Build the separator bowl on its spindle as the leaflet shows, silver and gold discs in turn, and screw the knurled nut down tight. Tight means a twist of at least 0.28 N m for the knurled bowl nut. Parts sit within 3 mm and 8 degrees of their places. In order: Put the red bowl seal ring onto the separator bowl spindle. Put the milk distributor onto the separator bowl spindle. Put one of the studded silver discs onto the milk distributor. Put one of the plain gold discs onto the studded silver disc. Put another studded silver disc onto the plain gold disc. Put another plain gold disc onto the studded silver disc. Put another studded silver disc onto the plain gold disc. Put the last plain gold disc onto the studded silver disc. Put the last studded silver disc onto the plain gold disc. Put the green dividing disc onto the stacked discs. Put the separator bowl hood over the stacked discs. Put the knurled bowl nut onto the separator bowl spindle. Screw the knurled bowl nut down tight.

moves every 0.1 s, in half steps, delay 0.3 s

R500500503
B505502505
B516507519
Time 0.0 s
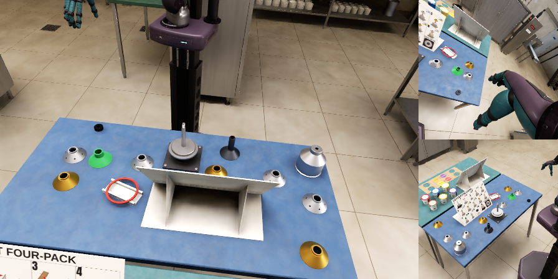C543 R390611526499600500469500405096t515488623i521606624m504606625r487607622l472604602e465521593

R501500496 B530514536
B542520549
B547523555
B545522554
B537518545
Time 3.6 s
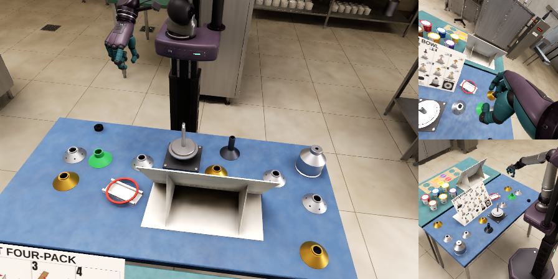C543 R445623457512599492462497408018t516523606i517569608m506544574r490540566l478539559e473522557

R520606422491538483500t500500498i502491497m500500498r500500498l501500498
R503606421489536484500t500501500i500499500m500500501r499500500l501500500
R481604420491532485500m500500501r500500501
R464602419491528488500t500500501i499502501r500500501l500500501
R450602427t501501500i500501500
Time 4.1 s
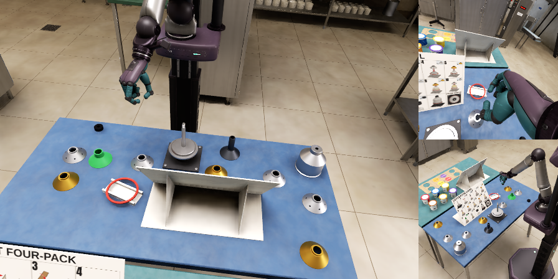C543 R455646440522595480437498423010t517527605i519560606m506543573r490540565l479539558e475528531

R448608437497510498500t500501500
R453616453498504499500
R464626468
R476632482
R485636491
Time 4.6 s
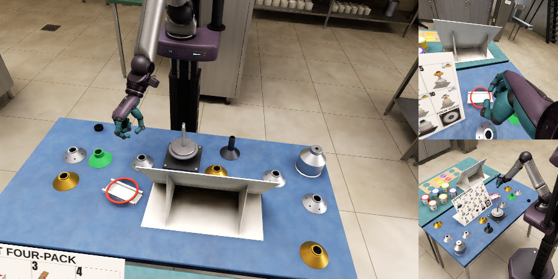C543 R448669423525593473426500433008t518530606i518563607m506543574r490540566l479539559e469545505

R491636495
R494634501
R499622502
R498602503
R498570503
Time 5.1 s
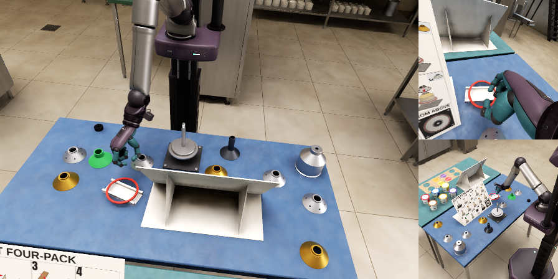C543 R443698419525593472425501434008t517530606i518563607m506543574r490540566l479539559e458568490

hold
R500512503
hold
hold
hold
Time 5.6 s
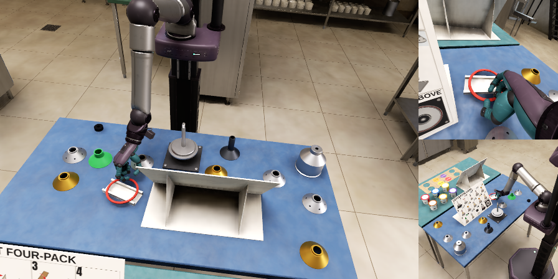C543 R443715419525593472425500434008t517530606i518563607m506543574r490540566l479539559e454586484

hold
hold
R500496503
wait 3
R500512503
R500526503
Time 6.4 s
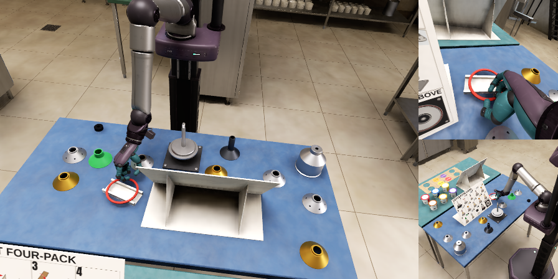C543 R443715419525593472425500434008t517530606i518563607m506543574r490540566l479539559e454586484

R500532503
R500526503
R500516503
hold
hold
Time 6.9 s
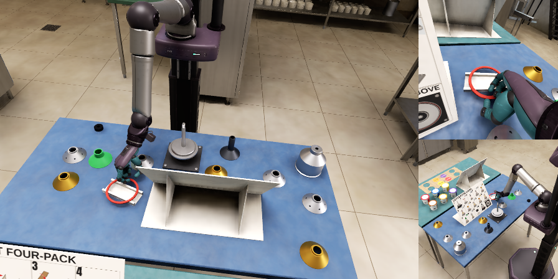C543 R443720419525593472425500434008t517530606i518563607m506543574r490540566l479539559e454589483

hold
Rt500505500i500495500
hold
Ri500495500
Rt500502500i500495500
Ri500495500
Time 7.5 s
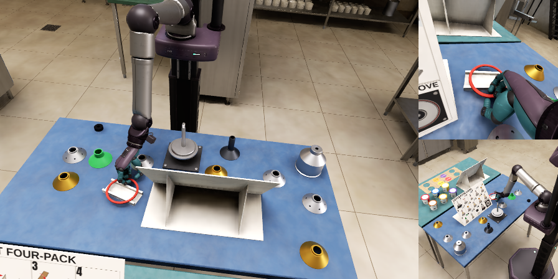C543 R444721420525593472425500434005t517532607i518561608m506543574r490540566l479539559e453591483

Rt500502500i500495500
Rt500502500i500495500
Rt500499500i500499500
Rt501501498i501498498m500500499r500500499
Rt501503497i501496497m500500497r500500497l500500497
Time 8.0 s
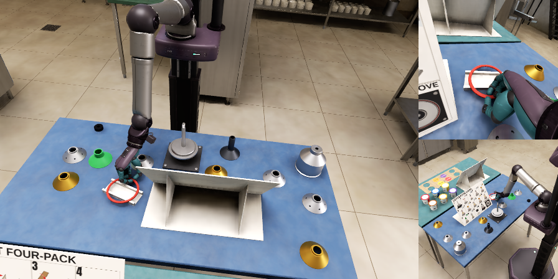C543 R444721420525593472425500434000t517536607i519555609m506543574r490540566l479539559e453591483

R500496503l501500497
R500478503t500504498m500500497r500500497
R500456503m500500497r500500497l501501498
R503424510500498500500m500500497r500500497l500500498
R507402523500496500500m500500497r500500497l500500498
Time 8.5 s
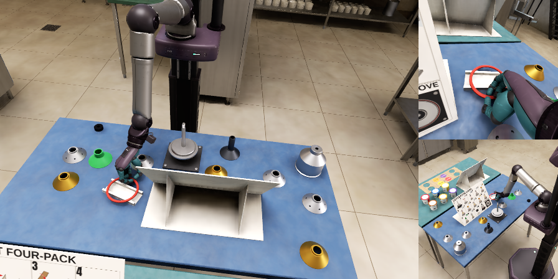C543 R444721420525593472425500434000t518535606i519554608m506543571r490540563l479539557e453591483

R516394548500492500500m500500497l500500498
R526398571500488500500
R534406587500484500500i501496498m500501498r500501498l500501499
R538410592500482500500
R544412594500478500500
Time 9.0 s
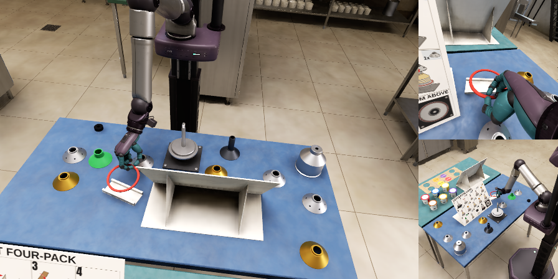C543 R446703425526593472427500432000t518536606i519554608m506544567r490540560l479540554e454576487

R547412594501478498500m500500499r499502499l500501499
R552410590501476498500
R555410585501476498500
R561412578501476498500
R569418571501478498500
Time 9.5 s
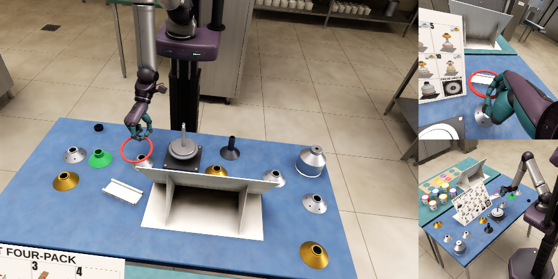C543 R455683444529593476438499422000t518536606i519554608m506544565r490542557l478541552e452554501

R576436561500480500500
R586458556500482500500
R597480554500484500500
R604494555501486498500
R597500552
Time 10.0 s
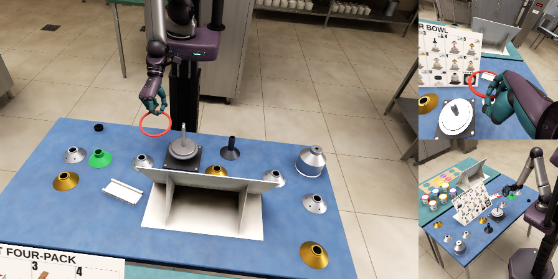C543 R469666460532593481451500413000t518536606i519554608m506544564r490542557l478541552e457537520

R578502543500494500500
R548500527
R522500514
hold
hold
